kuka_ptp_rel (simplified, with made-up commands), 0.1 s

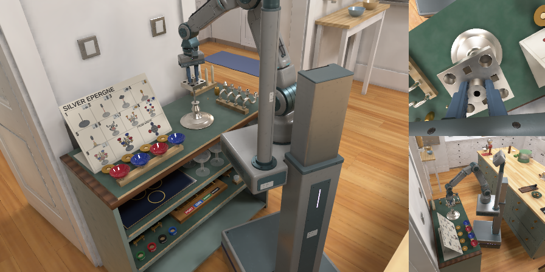R joints -19 18 11 106 -4 56 32, 470 223 240, 1 0 -100, -1 100 0, 24. Torso joints 547. Base. Camera -857 610 839, 79 -25 -55, -34 -94 -7

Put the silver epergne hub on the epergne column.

PTP_REL {A1 -1.56, A2 0.06, A3 -1.82, A4 0.06, A5 0.61, A6 -0.15, A7 9.41}
GRIP(0.4)
